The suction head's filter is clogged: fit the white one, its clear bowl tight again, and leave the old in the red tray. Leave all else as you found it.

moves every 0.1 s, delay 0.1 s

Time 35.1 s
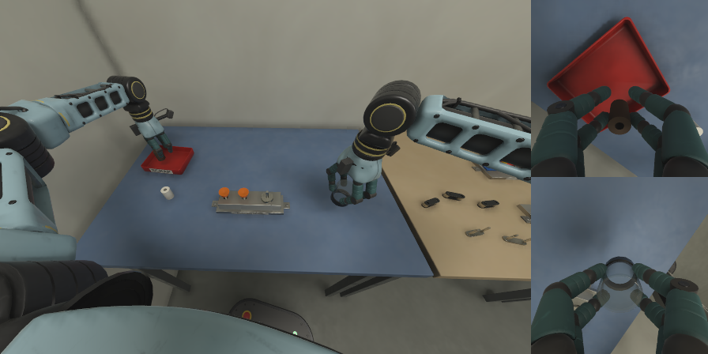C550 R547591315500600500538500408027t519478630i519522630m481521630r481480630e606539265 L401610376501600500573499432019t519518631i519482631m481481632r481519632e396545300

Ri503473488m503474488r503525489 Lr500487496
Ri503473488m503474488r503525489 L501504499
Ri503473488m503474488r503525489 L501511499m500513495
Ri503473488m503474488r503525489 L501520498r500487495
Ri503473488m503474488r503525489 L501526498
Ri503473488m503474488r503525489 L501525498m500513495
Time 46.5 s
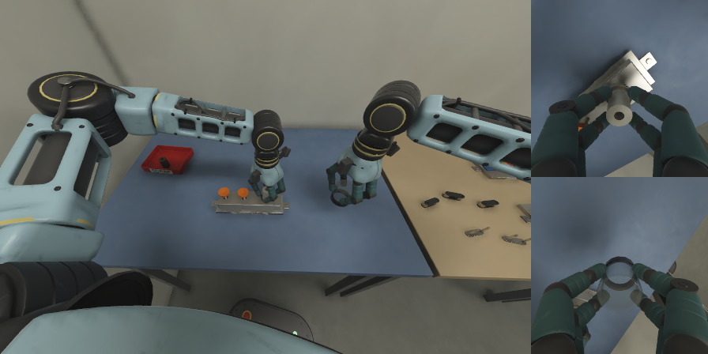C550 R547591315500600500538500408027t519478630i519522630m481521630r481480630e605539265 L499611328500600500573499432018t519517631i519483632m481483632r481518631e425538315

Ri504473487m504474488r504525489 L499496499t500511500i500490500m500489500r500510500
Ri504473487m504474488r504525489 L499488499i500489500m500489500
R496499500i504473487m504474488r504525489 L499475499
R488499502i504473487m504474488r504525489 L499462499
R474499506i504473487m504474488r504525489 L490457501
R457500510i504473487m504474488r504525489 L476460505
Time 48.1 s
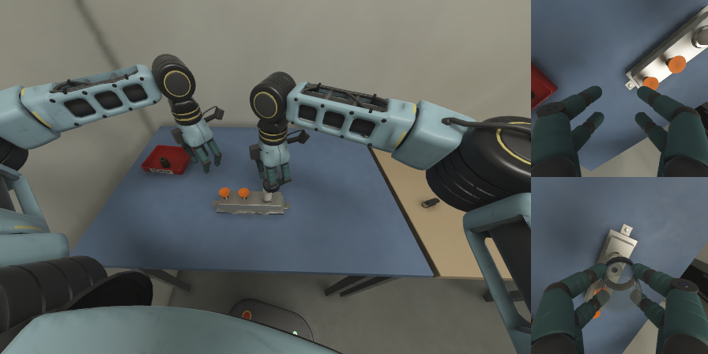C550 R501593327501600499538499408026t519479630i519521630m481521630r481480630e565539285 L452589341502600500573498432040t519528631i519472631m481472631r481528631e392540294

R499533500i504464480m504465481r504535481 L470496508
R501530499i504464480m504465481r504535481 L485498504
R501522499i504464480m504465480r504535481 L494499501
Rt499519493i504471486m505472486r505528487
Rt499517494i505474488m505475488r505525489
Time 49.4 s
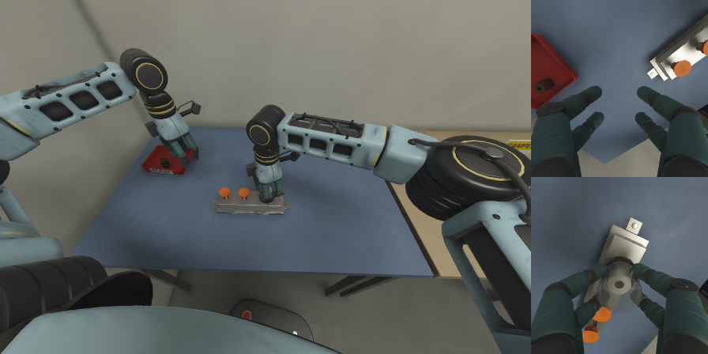C550 R499608328500600500538500408027t519479630i519522630m481521630r481480631e564546287 L439588345501600500573499432040t519528631i519472631m481472631r481528631e387543289

Ri505473488m505474489r505525489
Ri505473488m505474488r505525488
Ri505473488m505474488r505525488
Ri505473488m505474489r505525489
R501499499i505473488m505474489r505525489
R501499500i505473488m505474489r505525489
R501499501i505473488m505474488r505525488
R500501501i505473488m505474488r505525488
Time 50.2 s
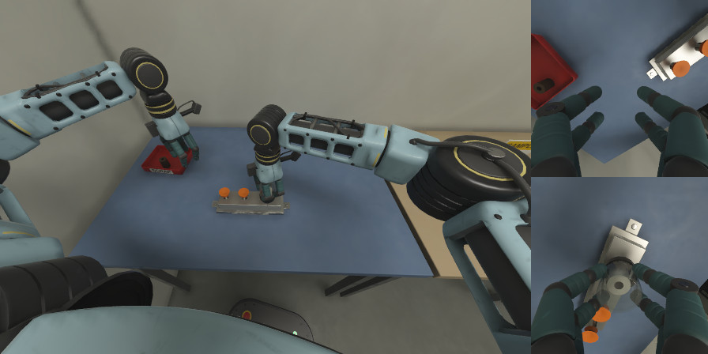C550 R499608328500600500538500408027t519479630i519522630m481521630r481480630e564546287 L439588344501600500573499432040t519528631i519472631m481472631r481528631e387543289

R500503500i505473488m505474489r505525489
R500505499i505473488m505474489r505525489
R501505499i505473488m505474488r505525489
R501505499i505473488m505474488r505525489
R501505499i505473488m505474489r505525489
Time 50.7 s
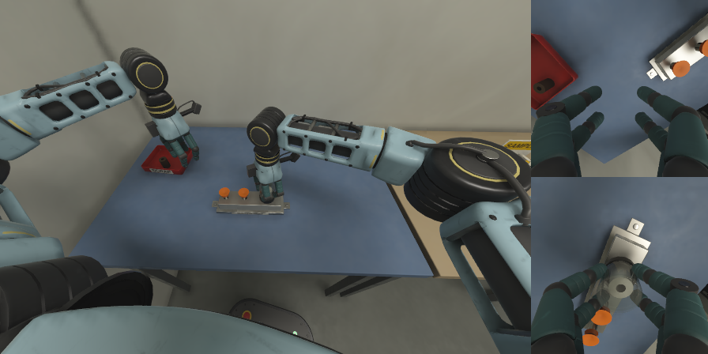C550 R499609328500600500538500408027t519479630i519522630m481521630r481480630e563547287 L439588344501600500573499432040t519528631i519472631m481472631r481528631e387543289

R501505499i505473488m505474489r505525489
R501499499t498518494i505471487m505472487r505527488
Rt498519493i505470486m505470486r505529487
Ri505470485m505470486r505529486
Ri505470486m505470486r505529487
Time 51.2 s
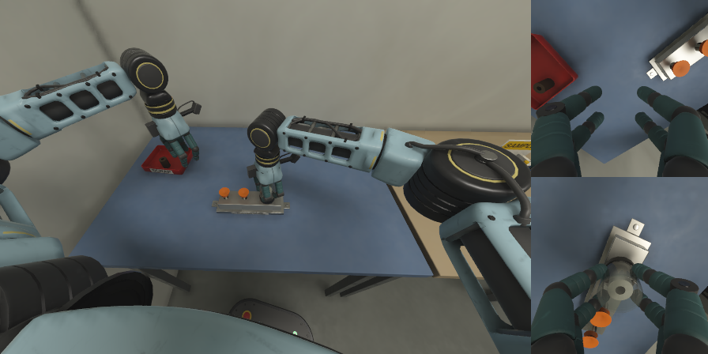C550 R499610328500600500538500408027t518479630i519522630m481521630r481480630e563547287 L439588345501600500573499432040t519528631i519472631m481472631r481528631e387543289

Ri505470486m505470486r505528487
Ri505470486m505470486r505528487
R501499499500503500500t499517494i505473488m505474488r505525489
R501499499500515500500i505473488m505474488r505525489
R500499499500530500500i505473488m505474488r505525489
R500499499500549500500t499518494i505471487m505472487r505527488
R500500499500563500500t499521492i505468484m505468484r505530485e497497500
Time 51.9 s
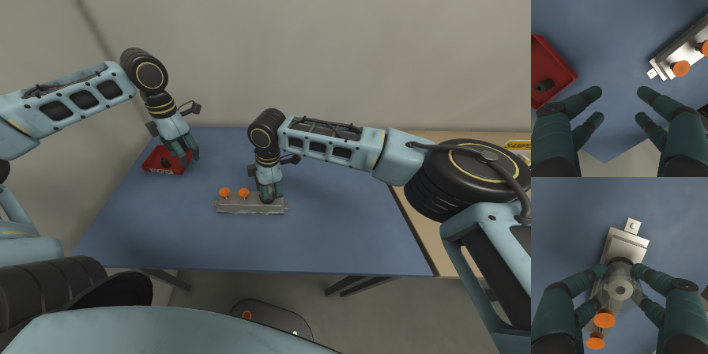C550 R499610328500600500520500402027t518479630i519522630m481521630r481480630e564548287 L439588344501600500573499432040t519528631i519472631m481472631r481528631e387543289

R500500499500571500500t499523490i504465481m505465481r505533482
R500499499500575500500t499524490i504463480m504464480r505535481
R500499499500576500500i504464480m504464480r505535481e497495500
R500499499500576500500i504464480m504464480r505534481
R500499499500576500500i504464480m504464480r505534481
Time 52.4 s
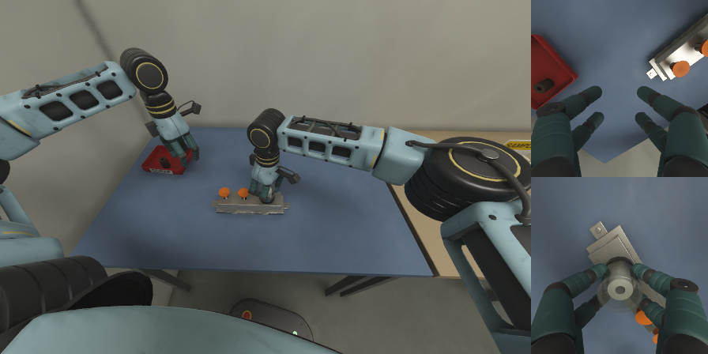C550 R499610328500600500436500423026t519479630i519522630m481521630r481480630e563546287 L439588344501600500573499432040t519528631i519472631m481472631r481528631e387543289

R500499499500576500500i504464480m504464480r505535481e499496499
R500499499500576500500i504464480m504464480r505535481
R500499499500576500500i504464480m505465480r505535481e498493499
R500499499500576500500i504464480m505465480r505535481
R500499499501576500500i504464480m505465480r505535481
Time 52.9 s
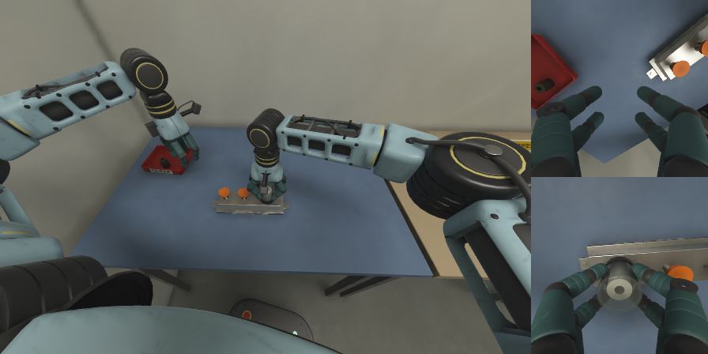C550 R499610328501600500402501520026t519479630i519521630m481521630r481480630e562544287 L439588344501600500573499432040t519528631i519472631m481472631r481528631e387543289

R500499499501576500500i504464480m505465481r505535481e499495499
R500499499501577500500i505464480m505465481r505535481
R500499499500577501500i505464480m505465481r505535481e498492499
R500499499500576501500i505464480m505465480r505535481
R500499499501576500500i505464480m505465480r505535481
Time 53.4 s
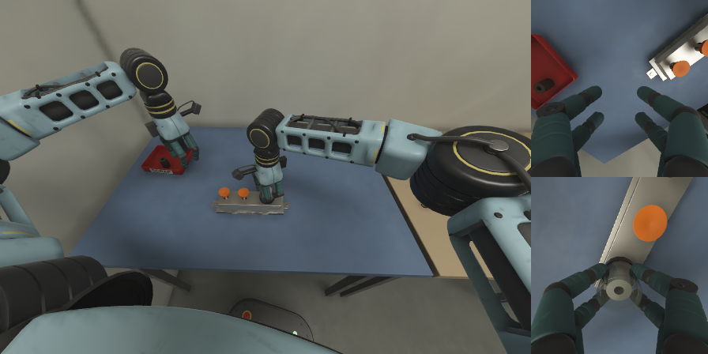C550 R499610328500600499481501598026t519479630i519521630m481521630r481480630e562541286 L439588344501600500573499432040t519528631i519472631m481472631r481528631e387543289

R500499499501576500500i505464480m505465481r505535481e497492499
R500499499501576500500i505464480m505465481r505535481
R500499499500576500500i505464480m505465480r505535481
R500499500500576500500i505464480m505465480r505535481e494492499
R500500500500574500500t499517494i502473488m503474488r503526489
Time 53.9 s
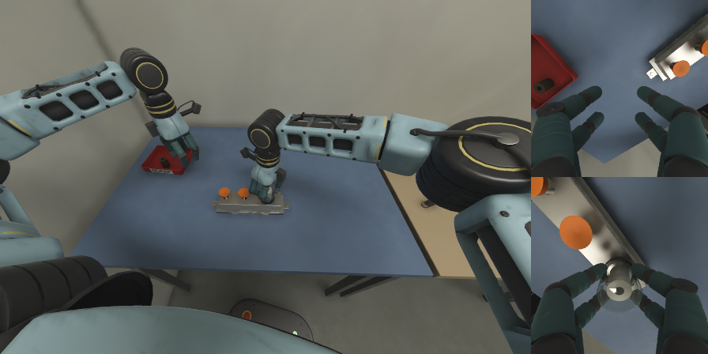C550 R499610328500600500570500571026t519479630i519521630m481521630r481480630e562539286 L439588345501600500573499432040t519528631i519472631m481472631r481528631e387543289

R500499500501565499500t500505499i501492498m501492498r501508498
R500499500500551499500t500499500i500501500m500501500r500499500
R500500500500528500500t500497500i500503500m500503500r500497500
R500500500500506500500t500495500i500504500m500504500r500494500
R501500499500482500500t499490500i500509500m500508500r500489500e499501500
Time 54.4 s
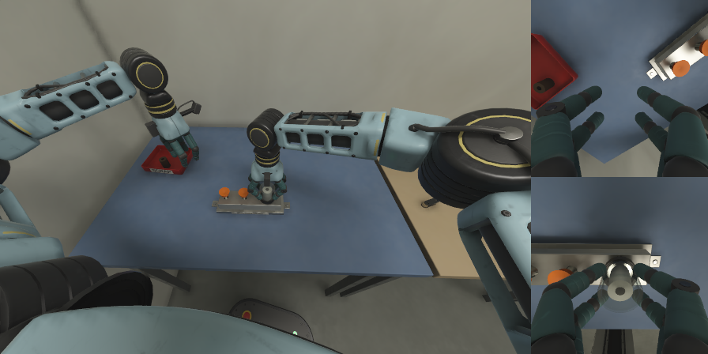C550 R499610328500600499600500495032t519476630i519524630m481525631r481477631e560537286 L439588345501600500573499432040t519528631i519472631m481472631r481528631e387543289

R501499499500464500500t499492500i500510500m500509500r500489500
R501499498500447500500i500505500m500506500r500494500
R501499498500436501500m500502500r500498500e503506501
R501500498500430501500
R501500499500428501500
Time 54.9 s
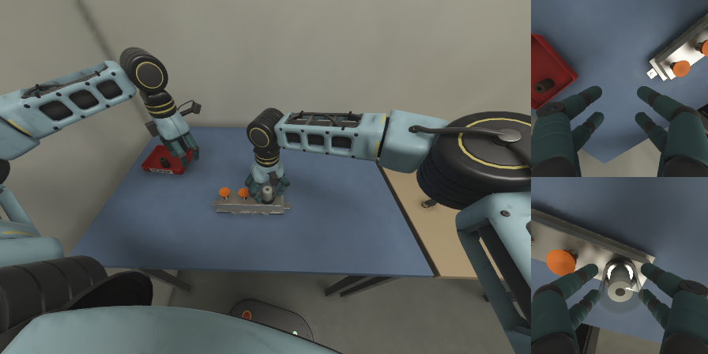C550 R499610328500600499585500553049t518468630i519532630m481533631r481468631e561538286 L439588344501600500573499432040t519528631i519472631m481472631r481528631e387543289

R501500499500427500500
R501500499500427500500e501508501
R500499499500427500500
R501499499500427500500t500500501i500500501
R501499498500427501500e501506501
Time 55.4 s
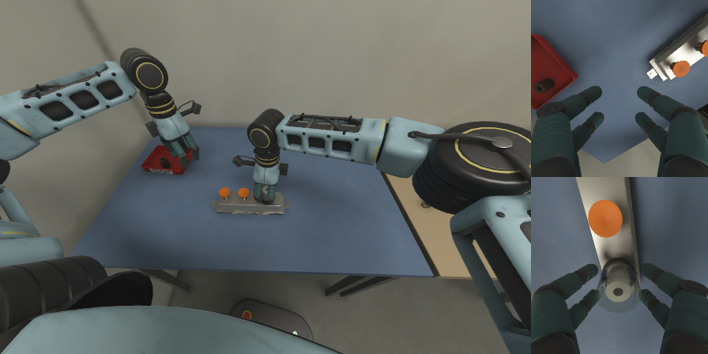C550 R499610328500600500499500600049t518468630i519532630m481533631r481468631e562542286 L439588344501600500573499432040t519528631i519472631m481472631r481528631e387543289

R501499499500427501500
R501500498500427501500
R500500499500427500500e500505500
R501500499500427500500
R501499499500427500500
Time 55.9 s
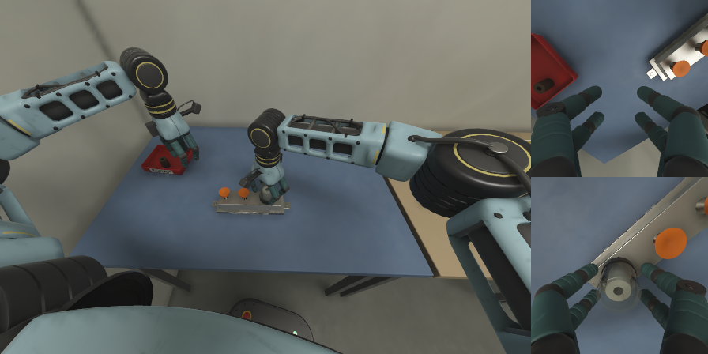C550 R499610328500600500419500559049t518468631i519533631m481533631r481468631e563544286 L439588344501600500573499432040t519528631i519472631m481472631r481528631e387543289

R501499498500427500500
R501499499500427500500e500505500
R500500498500427500500
R500500499500427500500
R500500498500427500500e499503500
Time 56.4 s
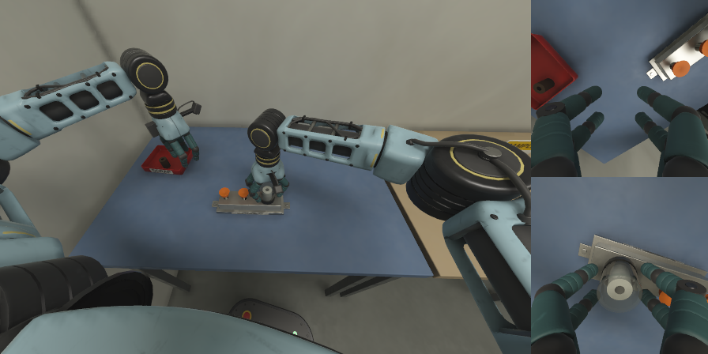C550 R499610328500600500408500461049t518468631i519533631m481533631r481468631e563546287 L439588344501600500573499432040t519528631i519472631m481472631r481528631e387543289

R501499499500427501500
R501499499500427500500
R501499499500427500500t500505500i500495500m500495501r500505501e499503500
R501499498500427500500
R501499498500429501500t500505500i500495500m500495500r500505500
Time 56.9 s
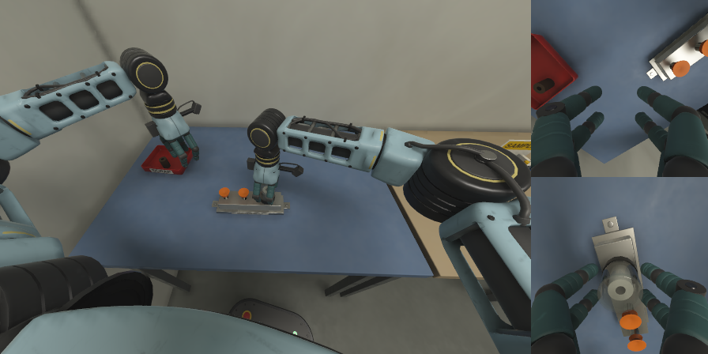C550 R499610328500600499497499400044t518470631i519531631m481530631r481470631e563547287 L439588344501600500573499432040t519528631i519472631m481472631r481528631e387543289

R501499499500438501500t500506500i500494500m500495500r500506500e500501500
R500500499500450501500t500506500i500494500m500494500r500506500
R500500499501469500500t500506500i500494500m500495500r500506500
R500500498501484500500t500503500i500499500m500498500r500506500
Rt500502499i500496499m500497499r500503499
